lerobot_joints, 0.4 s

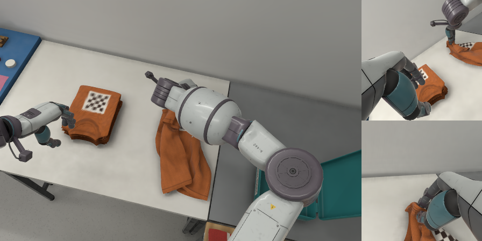R joints -31 139 56 95 66 -73 118, 895 -279 58, 16 11 -98, 57 -82 0, 0, tips 22 52 151, 31 68 154, 6 66 153. L joints 130 56 -74 126 75 -73 51, 664 97 217, 5 -12 -99, -91 41 -9, 44, tips 21 -26 153, 30 -90 155, 6 -91 155. Torso joints 270. Base. Camera 295 -201 986, 47 -8 -88, -3 -100 7
{"right_j1.pos": -30.5, "right_j2.pos": 139.3, "right_j3.pos": 56.1, "right_j4.pos": 94.9, "right_j5.pos": 66.2, "right_j6.pos": -73.3, "right_j7.pos": 118.5, "right_grip.pos": 0, "right_thumb_x.pos": 21.7, "right_thumb_y.pos": 52.1, "right_thumb_z.pos": 151.2, "right_index_x.pos": 31.1, "right_index_y.pos": 67.8, "right_index_z.pos": 154.1, "right_middle_x.pos": 6.4, "right_middle_y.pos": 66.0, "right_middle_z.pos": 152.6, "left_j1.pos": 130.4, "left_j2.pos": 55.5, "left_j3.pos": -73.5, "left_j4.pos": 126.4, "left_j5.pos": 74.9, "left_j6.pos": -72.5, "left_j7.pos": 51.3, "left_grip.pos": 37, "left_thumb_x.pos": 21.4, "left_thumb_y.pos": -25.8, "left_thumb_z.pos": 153.2, "left_index_x.pos": 29.9, "left_index_y.pos": -90.5, "left_index_z.pos": 154.7, "left_middle_x.pos": 5.7, "left_middle_y.pos": -90.5, "left_middle_z.pos": 154.6, "t1.pos": 270.4, "forward.pos": 0.0, "left.pos": 0.0, "turn_left.pos": 0.0}

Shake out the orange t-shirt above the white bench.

{"right_j1.pos": -30.6, "right_j2.pos": 138.8, "right_j3.pos": 55.8, "right_j4.pos": 95.1, "right_j5.pos": 65.2, "right_j6.pos": -72.0, "right_j7.pos": 117.7, "right_grip.pos": 0, "right_thumb_x.pos": 24.7, "right_thumb_y.pos": 70.6, "right_thumb_z.pos": 143.9, "right_index_x.pos": 29.4, "right_index_y.pos": 51.7, "right_index_z.pos": 147.3, "right_middle_x.pos": 6.6, "right_middle_y.pos": 61.4, "right_middle_z.pos": 150.4, "left_j1.pos": 130.4, "left_j2.pos": 55.5, "left_j3.pos": -73.6, "left_j4.pos": 126.4, "left_j5.pos": 74.9, "left_j6.pos": -72.6, "left_j7.pos": 51.3, "left_grip.pos": 37, "left_thumb_x.pos": 21.6, "left_thumb_y.pos": -26.4, "left_thumb_z.pos": 153.2, "left_index_x.pos": 29.9, "left_index_y.pos": -90.5, "left_index_z.pos": 154.7, "left_middle_x.pos": 5.7, "left_middle_y.pos": -90.6, "left_middle_z.pos": 154.5, "t1.pos": 270.4, "forward.pos": 0.0, "left.pos": 0.0, "turn_left.pos": 0.0}
